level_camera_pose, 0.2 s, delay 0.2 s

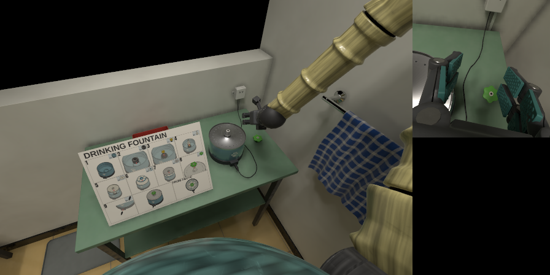R 213 561 657, -5 68 73, 100 0 6, 66. Base. Head -13 46. Camera 1537, 0 72 69, 100 0 0
R553640414495568573600500506066 B500500500 E500500

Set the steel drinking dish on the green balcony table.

R533634404489569572599500516066
